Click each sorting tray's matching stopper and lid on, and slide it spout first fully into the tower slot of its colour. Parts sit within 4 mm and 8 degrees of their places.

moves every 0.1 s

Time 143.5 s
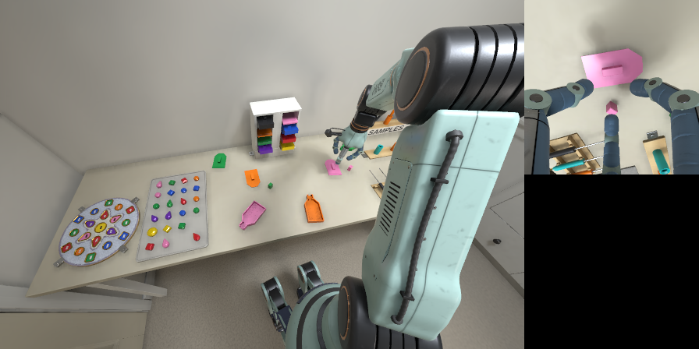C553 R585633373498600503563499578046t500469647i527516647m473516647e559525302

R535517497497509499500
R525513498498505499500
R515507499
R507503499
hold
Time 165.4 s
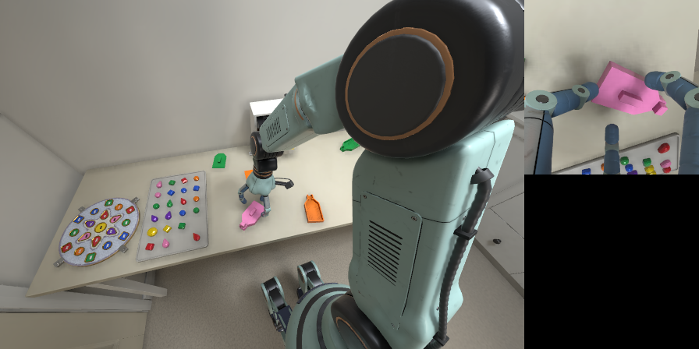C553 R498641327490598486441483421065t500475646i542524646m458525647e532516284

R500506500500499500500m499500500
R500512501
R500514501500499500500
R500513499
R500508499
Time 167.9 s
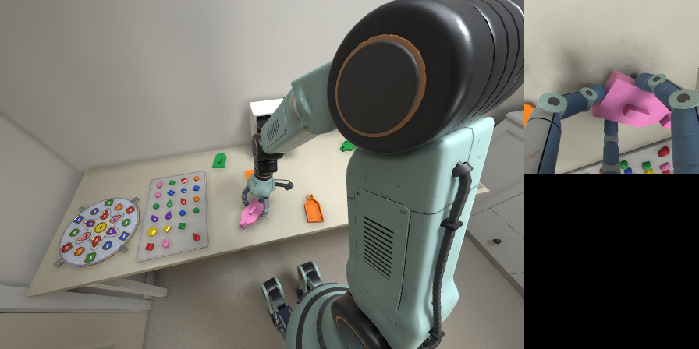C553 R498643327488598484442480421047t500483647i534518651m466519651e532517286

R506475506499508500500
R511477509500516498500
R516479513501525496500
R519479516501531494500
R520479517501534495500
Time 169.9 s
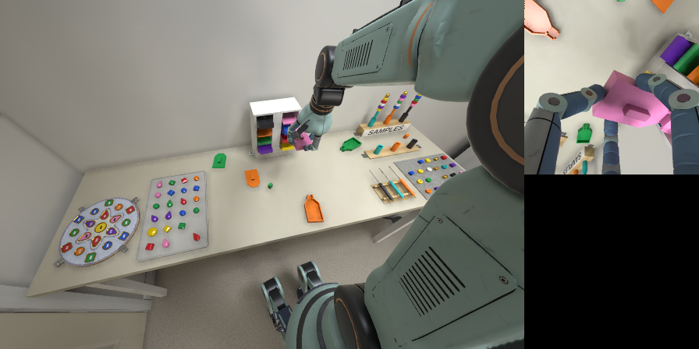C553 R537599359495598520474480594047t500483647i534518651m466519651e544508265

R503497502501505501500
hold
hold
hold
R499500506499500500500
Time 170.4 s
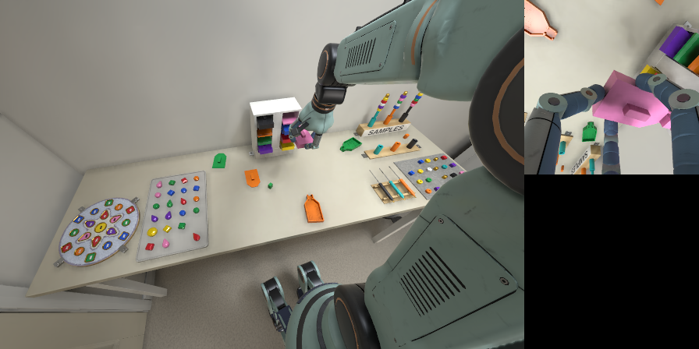C553 R537598360495598521478479595047t500483647i534518651m466519651e544508265

R498501512
R497502520498500500500
R495501527
R493501530499500500500
R493501529
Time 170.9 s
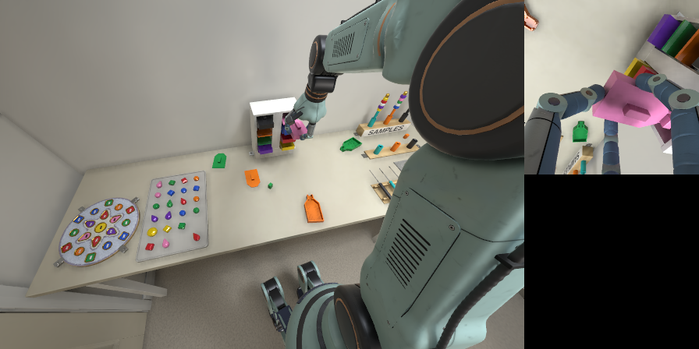C553 R535599372495598518478482596047t500483647i534518651m466519651e543511277

R494501527
R494500526
R494500524
R494501522
R495501518
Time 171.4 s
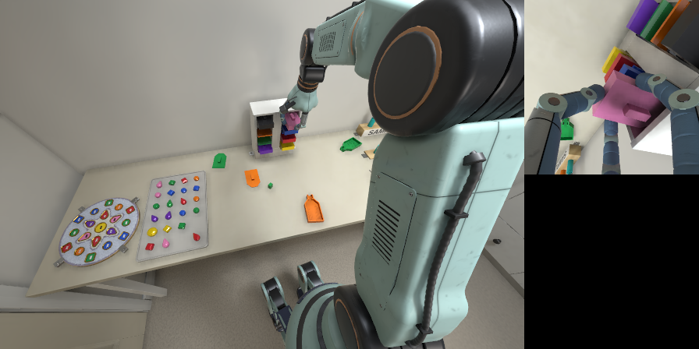C553 R532599386495598518478482596047t500483647i534518651m466519651e542517290

R497500513t500500499
R499500507t500500498
Rt500500497
Rt500502497
hold
Rt500506501i504502500m496502500
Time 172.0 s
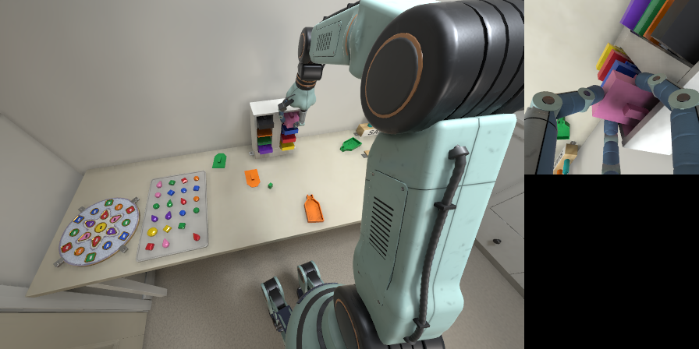C553 R531599388495598518478481596047t500482645i535518651m467518651e542519293

Rt500507500i507504500m493504500
Ri508505500m492505500
Ri505503500m495503500
Ri499500500m501500500
Rt500501500i497498500m503498500
hold
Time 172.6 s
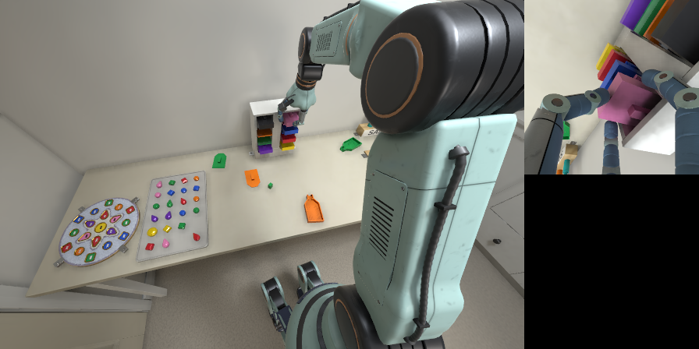C553 R531599388495598518478481596052t500489645i540521651m461522651e542519293

Ri498498500
Rm501499500
hold
Ri499500500
hold
hold
Rt500507499i503504498m496503498
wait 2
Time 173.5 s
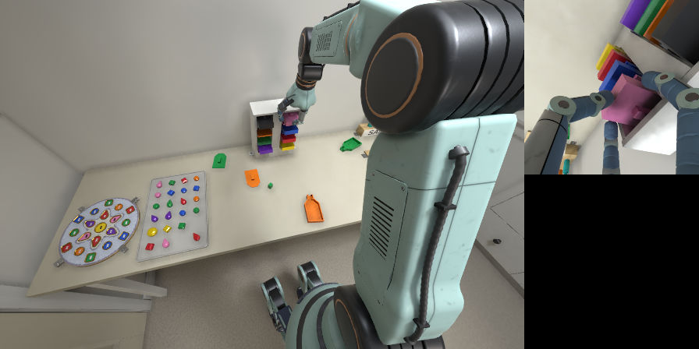C553 R531599388495598518478481596049t500495644i540523649m460522650e542519293

Rt500502500i502502498m497503498
Ri502502498m499502498
Ri503503497m500501498
Rm502499499
Ri502503498m502498499
Ri499502498
Ri496501499
Ri494501501
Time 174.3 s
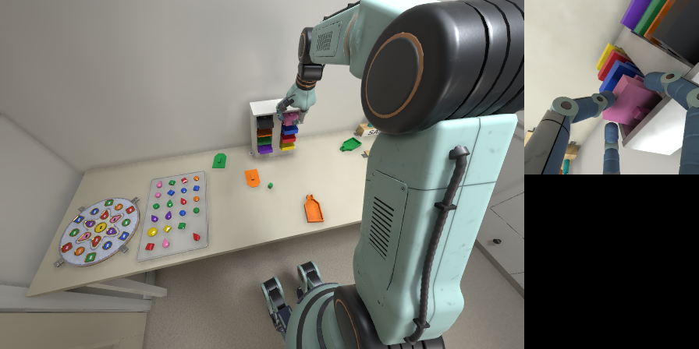C553 R531599388495598518478481596048t500496645i541523645m460523647e542518293

Ri494501502
Ri494501502
R500501501504501501500i495500502
R500502501509501502500i499500502
R501502500511501502500i503501501
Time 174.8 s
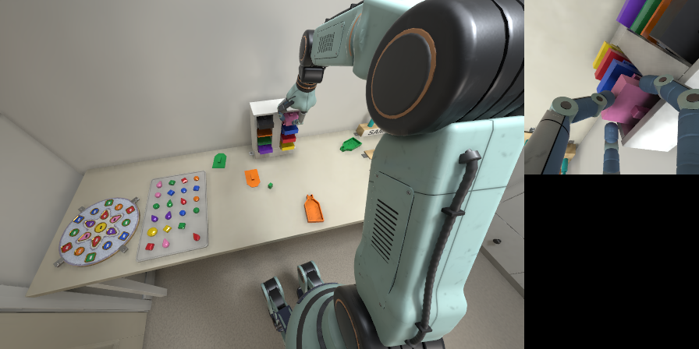C553 R531599388494597524479475594045t500495645i535522648m461522647e542517290

R501502501511500502500i506501500
R500502501t500499500i505500498
R500501500502500501500i504501498
R500501497t500501500i500500498
R502501492i499500500
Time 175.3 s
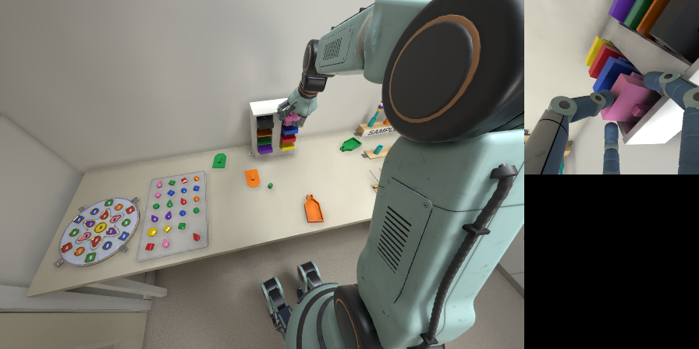C553 R531600388492594534480465591050t500494645i541523646m461522647e542514284

R504500484t500502500
R505500479
R504500481i499500500
R503500487
hold
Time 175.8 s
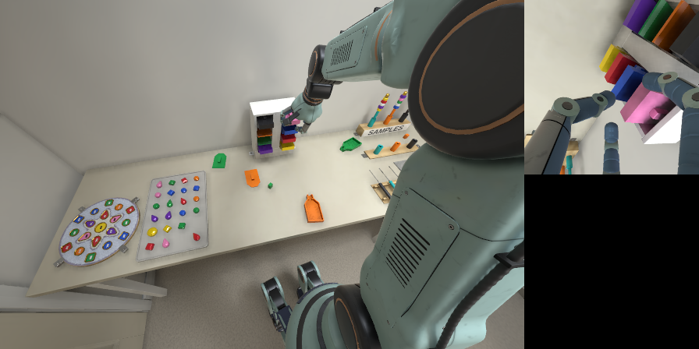C553 R533600379491594534480465591047t500496645i539523647m461522647e543511277

hold
R500500500
hold
R500501499t500487501i488493500m513493499
R498504498499502500500t500473502
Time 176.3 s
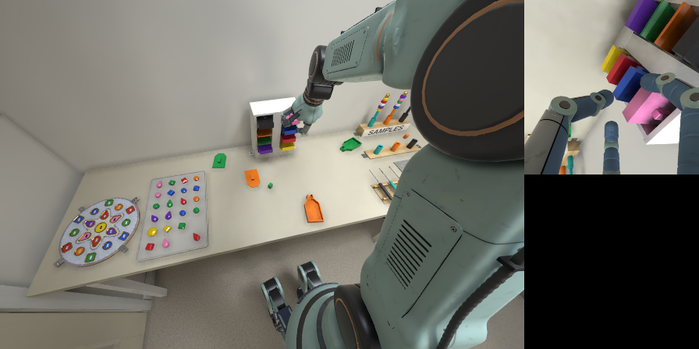C553 R533600379492594534480465592044t500490646i535520647m466520647e543511277

R496507496498506501500t500475501
R492514491495510502500
R489521486493515503500i498499500
R484530482490521504500
R480537477488526505500
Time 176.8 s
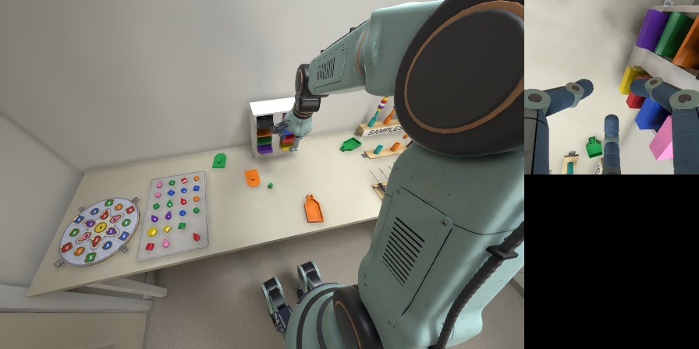C553 R527612372495597524508477597047t500469646i527516647m473516646e542512279

R478541475487529504500
R477544472486531502500
R477542472487530501500
R477539472489528500500
R479529474492520500500
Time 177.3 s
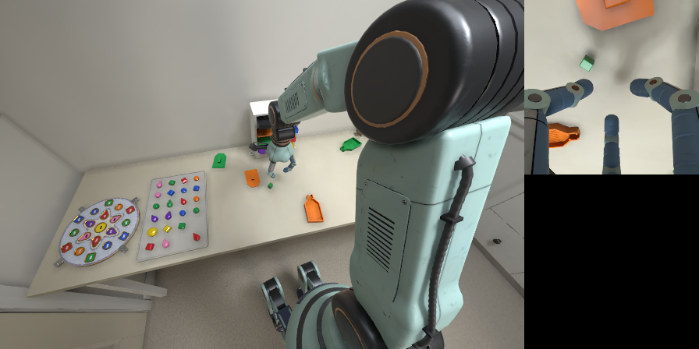C553 R515634356500600503558497582047t500469646i527516647m473516646e536517289

R481521476495512500500
R485513482498506500500
R490507488499502500500
R495502494
hold
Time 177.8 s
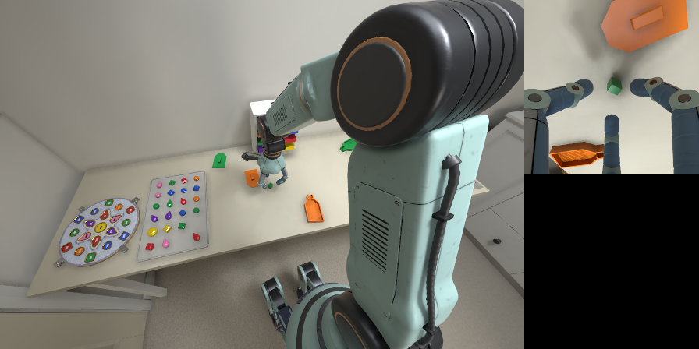C553 R509639349500600500564500577047t500469646i527516647m473516646e533518290

hold
hold
R500504500t500511500i490494500m509495500
R501508500t500512500
R501512499t500512500i489494500m510494500
R500514499t500505500i495497499m507496500
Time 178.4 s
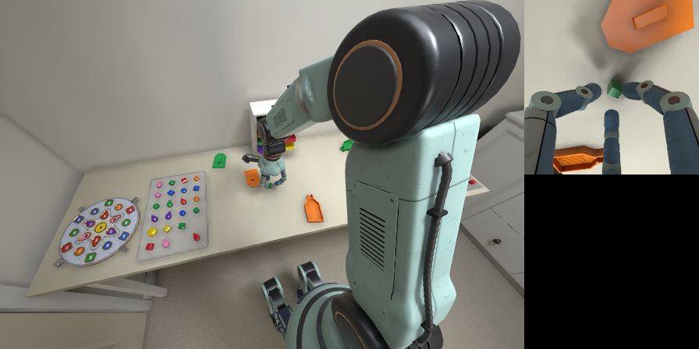C553 R509642349500600500564500577026t500480647i518511647m481511646e532519291

R500512500t500503499i495497498m504497499
R500509500t500504500i496497500m503498500
Rt500501500i499499500m501499500
R500501500t500504499i496498498m505497498
Rt500501500i498500500m501500500
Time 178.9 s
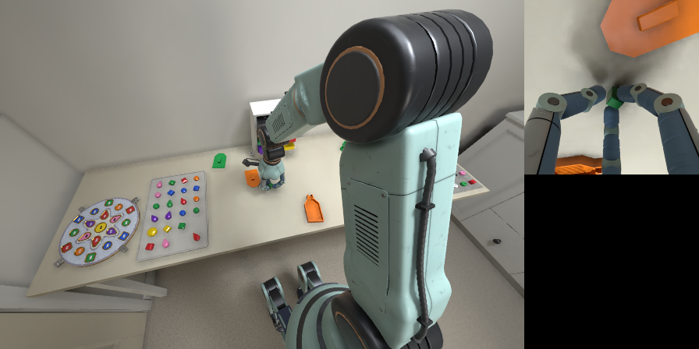C553 R509646349500600500564500577016t500484646i514507646m486508646e531521293

Rt500504499i495497498m505498498
Rt500506497i491495496m508496496
Rt500507497i490494495m510495495
Ri490495495m510495495
Ri490496495
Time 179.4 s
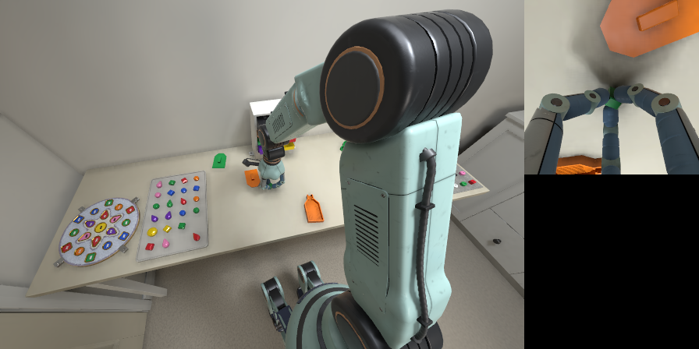C553 R509646349500600500564500577009t500489645i512505645m487506645e531521293

R500499500
R500493500m509497496
R501485500500499500500
R504472502500498500500i490497495
R509463506500496500500
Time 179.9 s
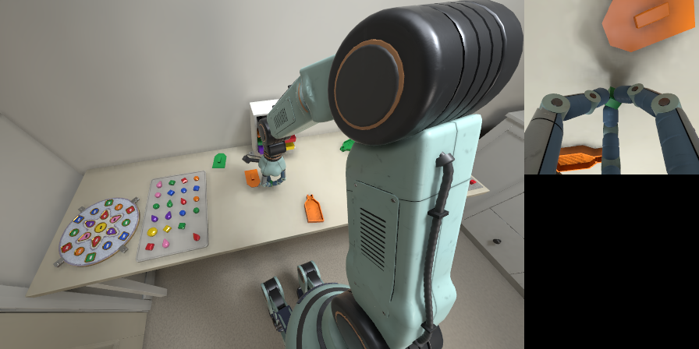C553 R510639349500600500563500578009t500489645i512505645m487506645e533518289

R520465513500491500500
R532474520500486500500m510497495
R544486527500481500500
R551495532501478500500
R555500534501476500500
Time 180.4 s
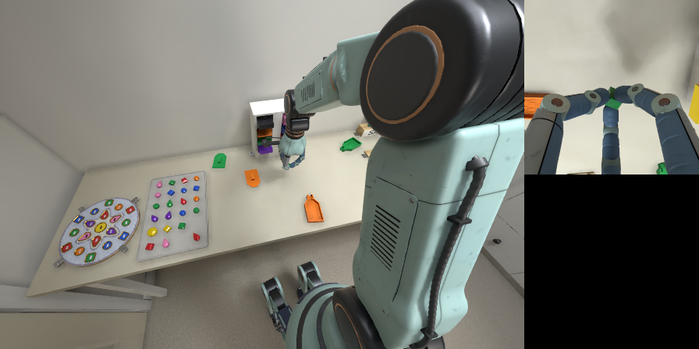C553 R529627361499600500539500592009t500489645i512505645m488506645e540517289

R556501534501476499500
R556501534501476499500
R555501533501476499500
R555501534502476499500
R555500534502476499500
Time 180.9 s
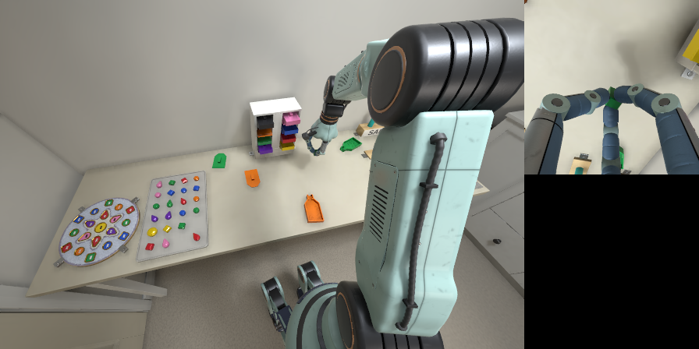C553 R560627379499600501494499600009t500489645i512505645m488506645e549525302

R555500534501475499500
R555502534501475499500
R553506532501478499500
R551510530501481499500
R544517527501486499500
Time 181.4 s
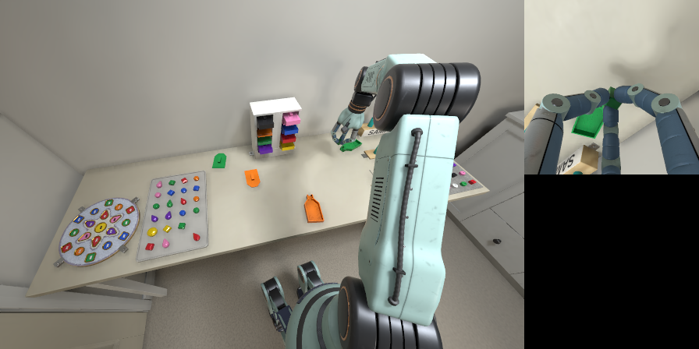C553 R589629396498600501454498589009t500489645i512505645m488506645e564540317

R535522522502491499500
R522520514
R512514508501499500500
R505507503i489497495
hold
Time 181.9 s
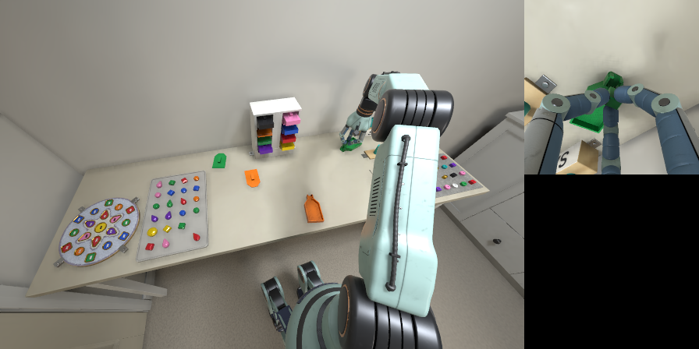C553 R600638403498600502447497585009t500489645i512505645m488506645e571552324

hold
hold
R499504500500501498500
R498508500499502497500
R498510500
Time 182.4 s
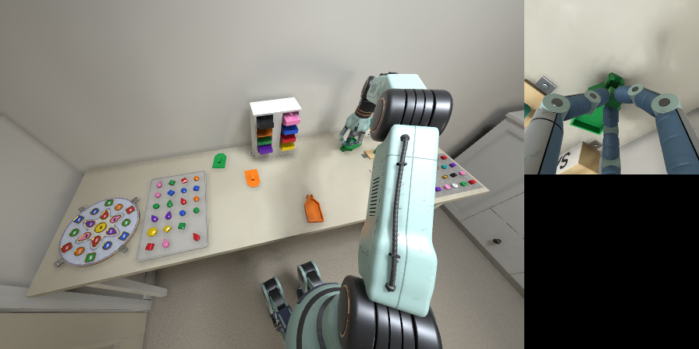C553 R600639403501600502448499585009t500489645i512505645m488506645e571552324

R499511500500501499500
R500511500
R500509500
Rm510498495
R500501500
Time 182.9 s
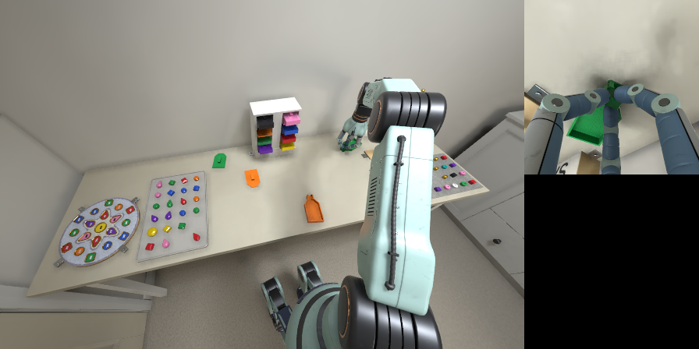C553 R600644403502600502449499586009t500489645i512505645m488506645e570554325

hold
hold
Rt500503499i492498496m508498497
Rt500501500i497499499m503499499
Rt500499500i501501500m499501500
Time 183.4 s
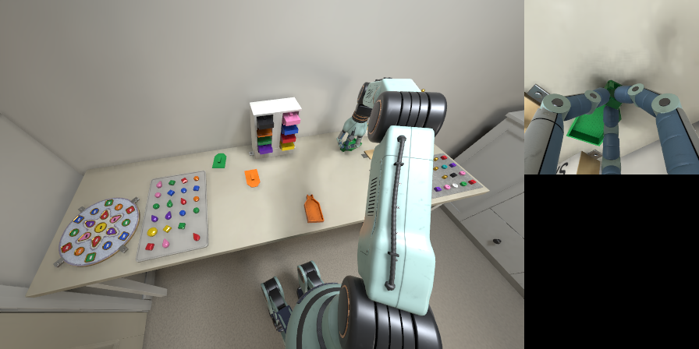C553 R600644403502600502449499586010t500489645i512506646m487507645e570554325

R500499500t500497500i503502500m497502500
R500495500t500495500i504502500m496502500
R500492500t500496500
R500491502499500501500t500496500i502502500m499501500
R499491503498500501500t500496501i502502501m499501501
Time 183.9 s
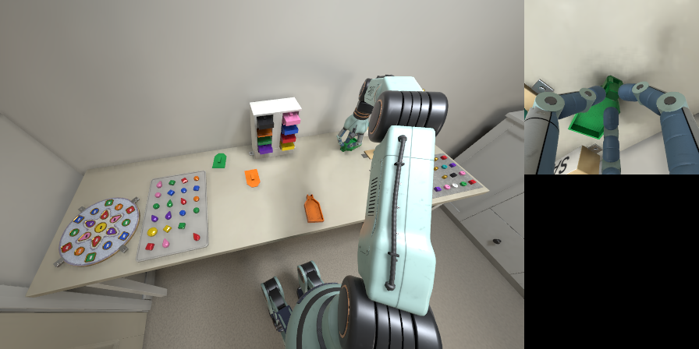C553 R600641404501600501449500586020t500483645i516508646m483509646e571553325

Rt500496501m499501501
Rt500497501i501502501m499501501
Ri501501500
Ri501501500
Rt500504501i495498500m504498500
R500499501i496498500
R500499502t500505500i496498500m505498500
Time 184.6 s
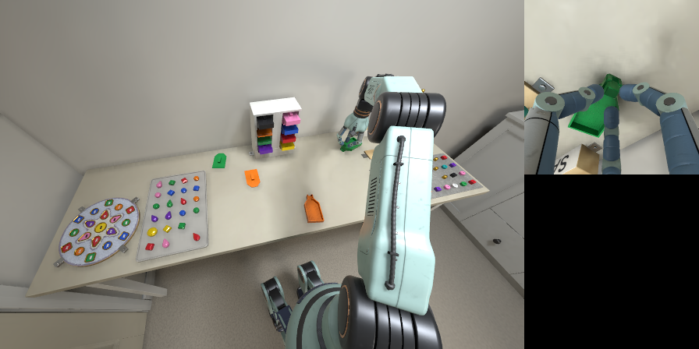C553 R600640404501600500449500586019t500482647i515509647m485509647e571554325

Rt500506500i495497500m505498500
Rt500506500m504497500
Rt500505500i495497500m504497500
Rt500506500i495497500m505497500
Rt500506500i495497500m505497500
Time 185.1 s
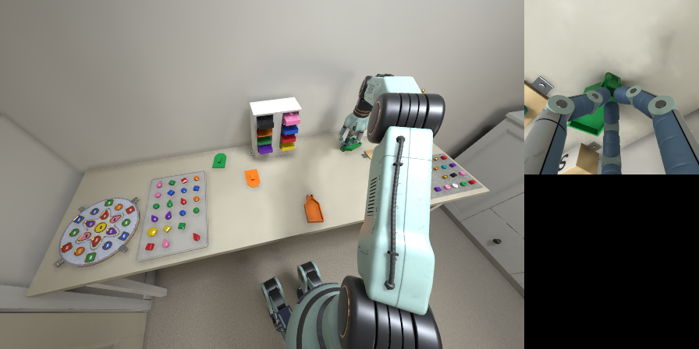C553 R600640404501600500449500586005t500490647i509505647m491505647e571555325

R500501500t500505500i495497500m505497500
R500504500t500503498i496498498m504498498
R500508500t500506497i493496496m507496496
R500510500
R500512500t500509496i490494494m510494494
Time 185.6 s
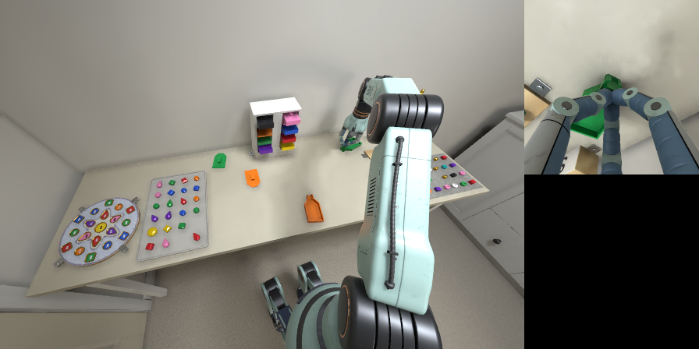C553 R600641404501600500449500586000t500493647i506504647m493504647e571555326

R500515500t500514493i483490489m517490489
R500518500t500509496i489493494m511493494
R500518500499500501500t500507497i492494496m509494495
R500517500
R500513500
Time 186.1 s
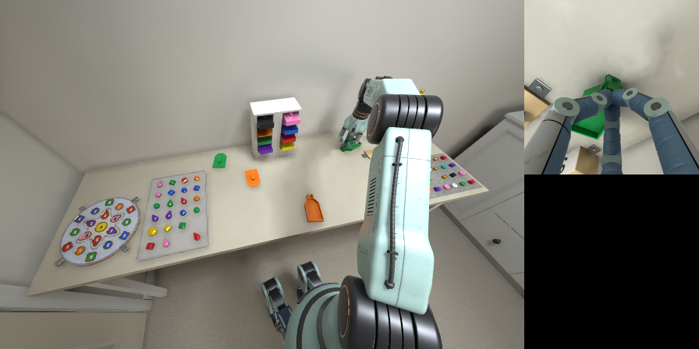C553 R600642405500600501449499586000t500494646i506504647m494504647e571556327

R500507500
R500502500
R500497500
R500496500i491494495
Rt500509496i490493494m510494494
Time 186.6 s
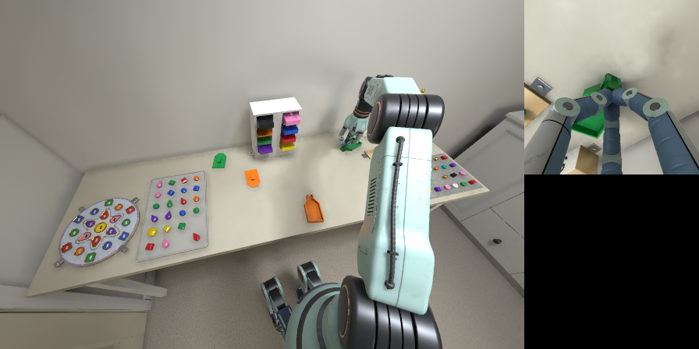C553 R600640404500600500449500586000t500494647i506504647m494504647e571555326

Rt500509495i489493493m511493493
Rt500510494i488492492m513492492
R500499500
R499494499t500502497i495497495m505497495
R497487497t500487500i510505499m490505499
R488481489500501500500t500477500i520511500m481511500
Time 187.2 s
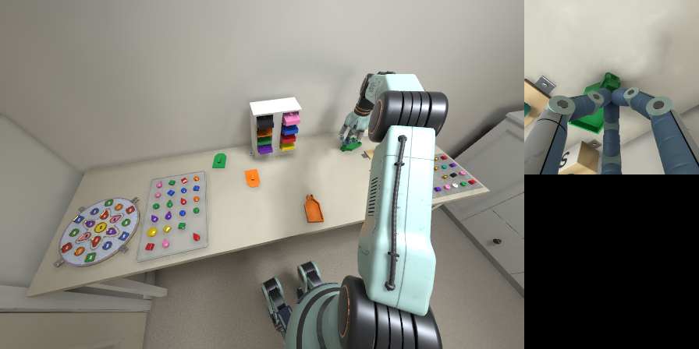C553 R599637403500600500449500586006t500488646i509505645m491505645e570553325

R477478480500503500500t500478501i520511501m481511501
R466484469500504500500t500486500m486508501
R458493461500505500500
R453498457499506500500
R452499457499506500500
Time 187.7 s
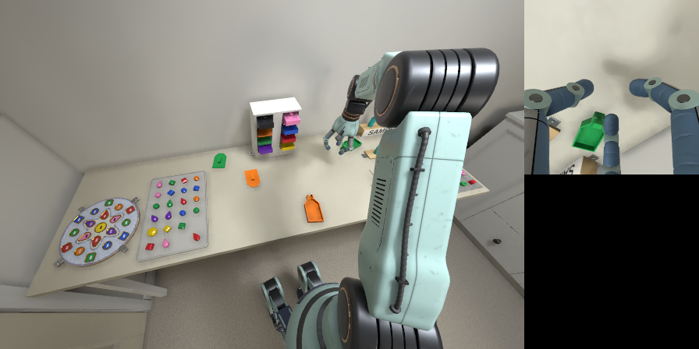C553 R578631384501600501457500590045t500469647i527515647m474515647e558532311

R452499457499506501500
R453500457499506501500
R452500457499506501500
R451500460499506500500
R448500465499506500500
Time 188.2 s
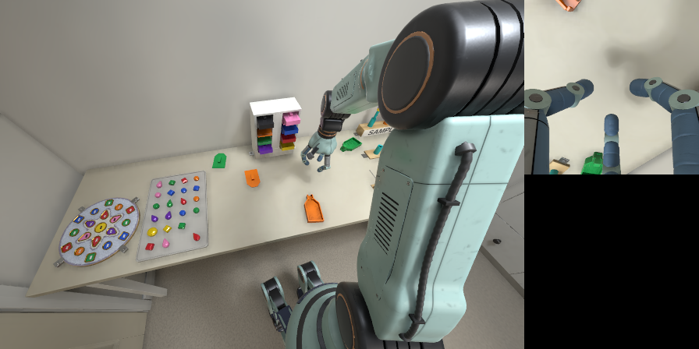C553 R551631362501600501467500594046t500469647i527515647m473515647e546519293

R444500471499506501500
R440500481499506501500
R439500492499506501500
R438500503499506501500
R437500511500507501500
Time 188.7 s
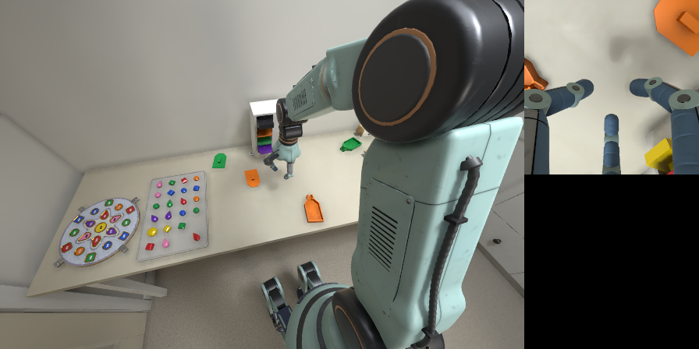C553 R519631357501600500478500598046t500469647i527515647m473515647e537517288

R438501518500506501500
R439501523500506501500
R440501526500506501500
R441500526500505501500
R442500526500505501500
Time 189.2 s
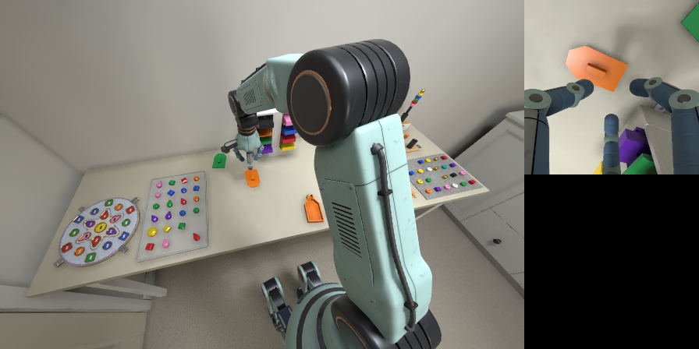C553 R486631369501600500489500599046t500469647i527515647m473515647e524528300

R442501526500506501500
R441502526500506501500
R444504524500505501500
R451511521501504501500
R463517516501503501500
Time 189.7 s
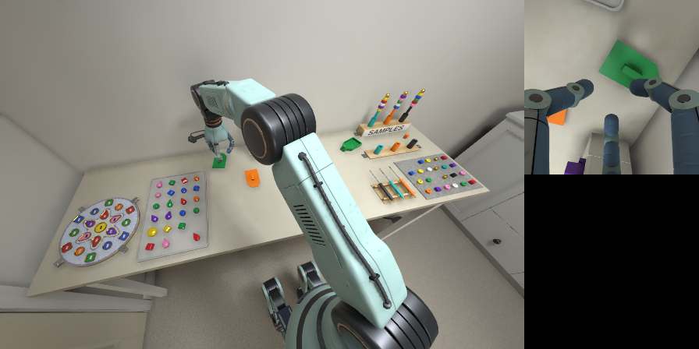C553 R458634382501600500499500600046t500469647i527515647m473515647e507550312

R479519510
R492516505501501501500
R499509501
R500503500
R500500500500500500500
hold
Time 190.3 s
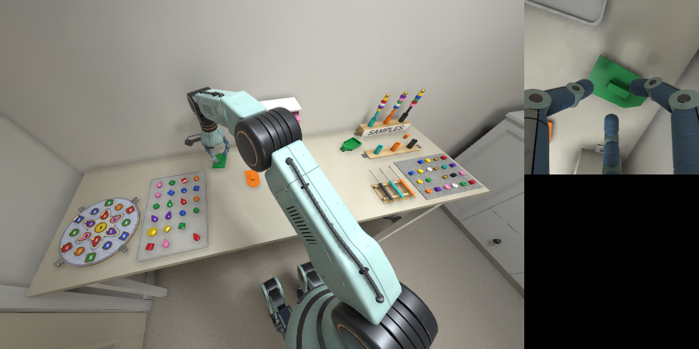C553 R454639384500600500501500600046t500469647i527515647m473515647e503558315

hold
R500504500t500505500i495497500m505497500
R500508501
R501511501t500505500
R501513500t500505500i495497500m505497500
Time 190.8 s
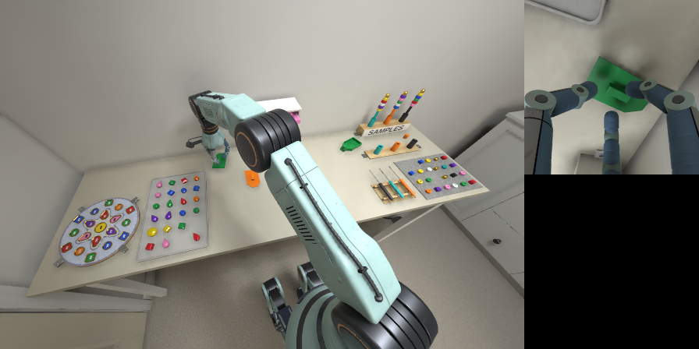C553 R454643384500600500501500600035t500475647i522513647m478513647e503559316

R500511500t500505500i495497500m505497500
R500508500t500505500i495497500m505497500
R500505500t500505500i495497500m505497500
Rt500505500i495497500m505497500
R500501500t500505500i495497500m505497500
